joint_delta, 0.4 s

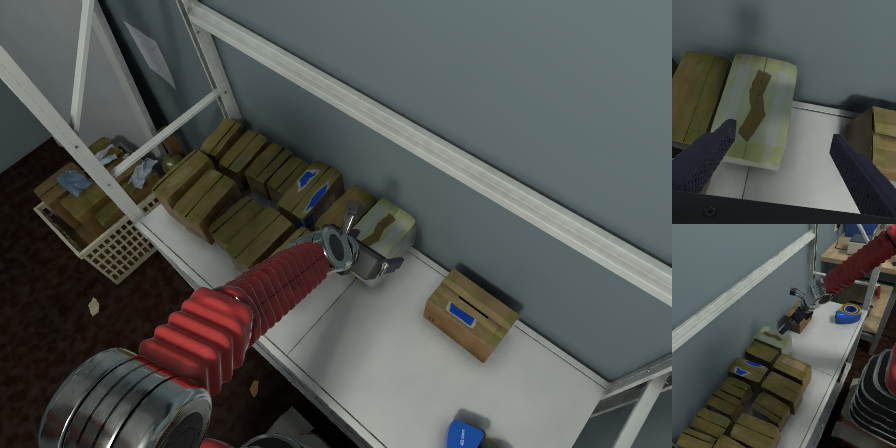R joints -17 23 112 -38 14 49, 659 156 193, 57 2 -82, 4 -100 1, 105. Camera 307 -139 1095, 33 38 -86, 66 -75 -8

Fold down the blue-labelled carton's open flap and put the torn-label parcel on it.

R395544450352539713499
